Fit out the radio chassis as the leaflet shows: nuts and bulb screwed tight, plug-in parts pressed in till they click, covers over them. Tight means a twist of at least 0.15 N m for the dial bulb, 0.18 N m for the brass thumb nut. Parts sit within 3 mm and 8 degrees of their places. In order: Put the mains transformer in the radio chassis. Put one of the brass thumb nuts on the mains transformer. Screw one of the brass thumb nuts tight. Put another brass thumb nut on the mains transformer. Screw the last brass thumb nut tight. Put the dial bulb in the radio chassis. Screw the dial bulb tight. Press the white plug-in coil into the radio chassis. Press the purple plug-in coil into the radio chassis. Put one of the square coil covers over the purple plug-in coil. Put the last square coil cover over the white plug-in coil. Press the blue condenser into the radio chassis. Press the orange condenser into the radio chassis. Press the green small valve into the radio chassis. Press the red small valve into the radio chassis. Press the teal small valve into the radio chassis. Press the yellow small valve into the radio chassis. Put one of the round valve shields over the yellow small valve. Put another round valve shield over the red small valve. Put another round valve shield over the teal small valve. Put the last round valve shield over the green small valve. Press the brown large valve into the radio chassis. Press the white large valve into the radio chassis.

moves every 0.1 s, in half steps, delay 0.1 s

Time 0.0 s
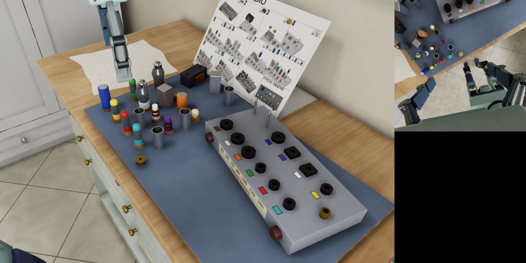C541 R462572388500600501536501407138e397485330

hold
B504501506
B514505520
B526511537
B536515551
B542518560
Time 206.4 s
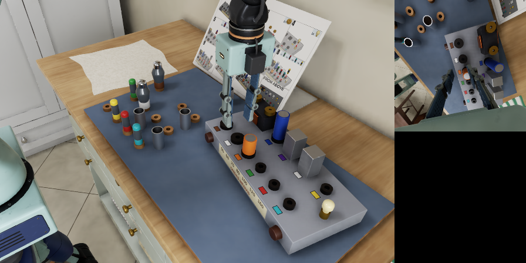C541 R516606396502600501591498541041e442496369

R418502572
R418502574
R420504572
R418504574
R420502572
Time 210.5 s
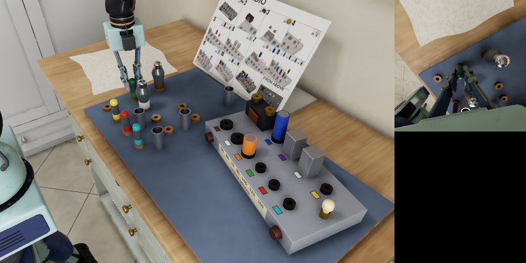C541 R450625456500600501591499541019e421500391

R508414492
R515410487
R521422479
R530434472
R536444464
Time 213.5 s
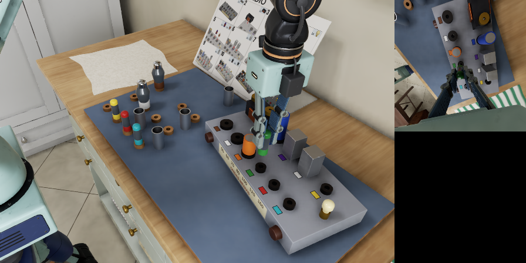C541 R535608372501600501591499541019e455502365

hold
hold
hold
hold
R500508500
R500518500
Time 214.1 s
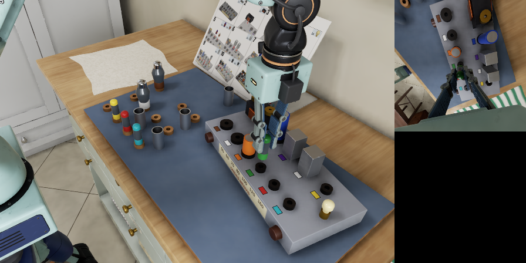C541 R535609372501600501591499541019e455502365

R502526500
R502530500
R500528500
R498524500
R500522500
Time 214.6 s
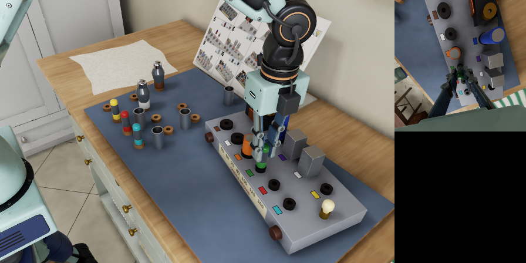C541 R535616372501600501591499541019e458504366

R500526500
R500530500
R500532500
hold
R500530500
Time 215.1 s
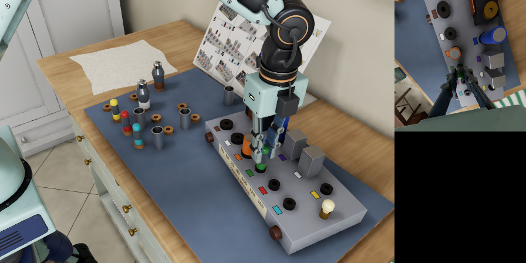C541 R535616372501600501591498541019e458504366

R500516500
R500502500
R500496500
R500494500
R500492500
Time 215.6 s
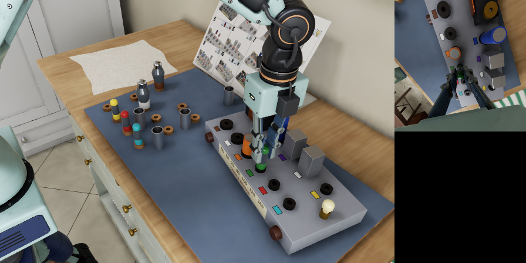C541 R535616372501600501591499541019e457504366

hold
hold
R500496500500500500518
R500498500
hold
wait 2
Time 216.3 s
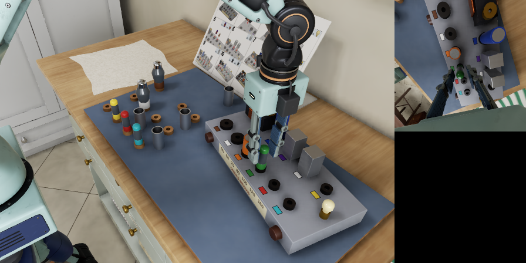C541 R535616372501600501591499541037e457504366

hold
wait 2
R500478500
R496454502500500500504
R481444511500506500500
R461450522500512500500
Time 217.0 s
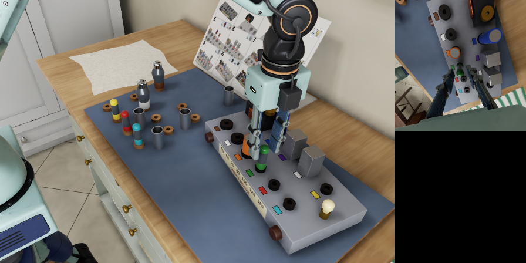C541 R533608373501600501592499539041e453501365

R432474534500518502500
R411496545500524502500e433470511
R401508553498528502500e431472508
R401510553498528500500e436474499
R403510551500526502500e440476493
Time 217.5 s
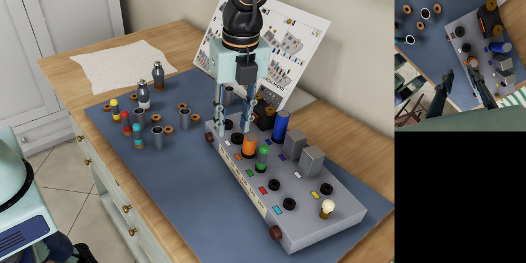C541 R510606385501600500598499518041e436492365

R405508549500526502500e446480491
R401508553500528502500
R401508551500528502500
R403508549502526502500
R403510551502526502500
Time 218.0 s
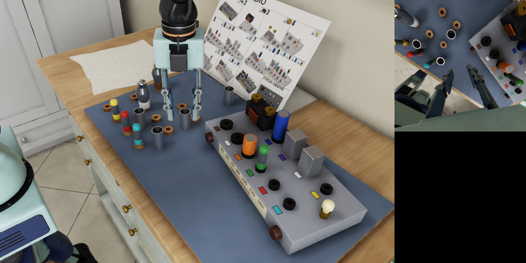C541 R486608398501600500600499495041e422488361

R401510553500528502500
R401510553500528502500
R405508551500528502500
R409510547500526502500
R432520534502518500500
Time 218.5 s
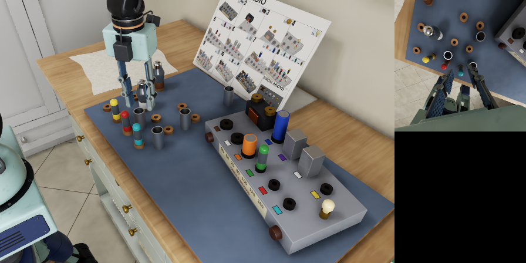C541 R459610412501600500595499470041e414486359

R459528520502512502500
R483520509
R498508504
hold
hold
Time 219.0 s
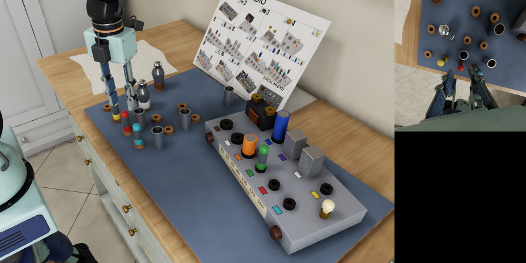C541 R452615416500600501593500463041e414487362

R500506500
R500516500
R500530500
R500540500
R500544498
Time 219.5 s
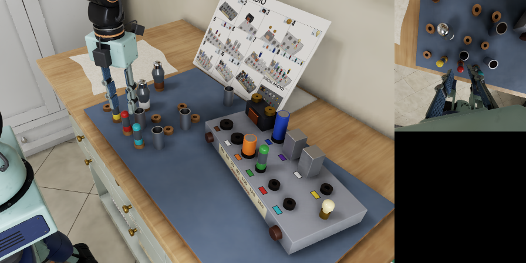C541 R452620416500600501593501463041e416488366

R500540500
R500528500
R500518498
hold
R500502500
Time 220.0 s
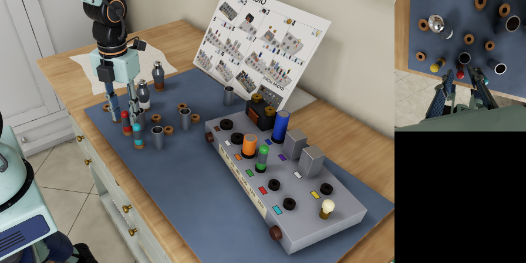C541 R452628416500600501593500463041e418490372

hold
R500500500500500500460
hold
hold
hold
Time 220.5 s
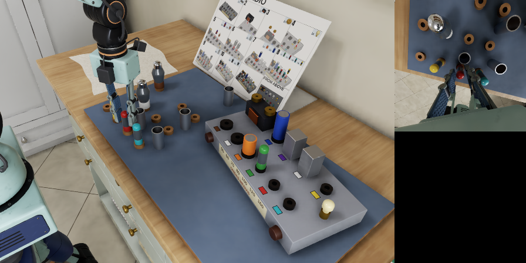C541 R452628416500600501593500463020e418490372

hold
hold
hold
hold
R500482500
R500460500
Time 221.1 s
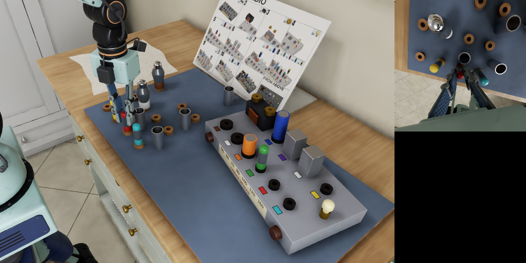C541 R452625416500600501593501463019e418489370

R506434496
R517422489500496500500
R531426480500492500500
R546438472498488500500
R564454463498484500500
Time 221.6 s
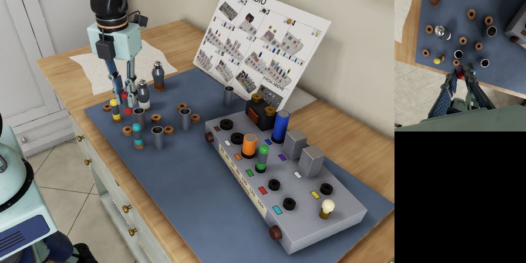C541 R458608412500600502595500468019e414486356

R577468454498480500500
R585478446500478500500
R587482445500478498500
R591482443498476498500
R591482443498476498500
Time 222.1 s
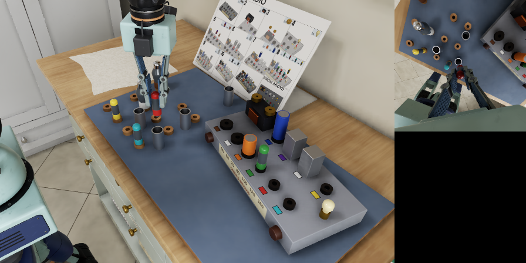C541 R481601398500600501599500488019e418486355

R591484443498476498500
R589484445500476498500e535510524
R591484445500476500500
R591484445498476498500
R593484441498476498500
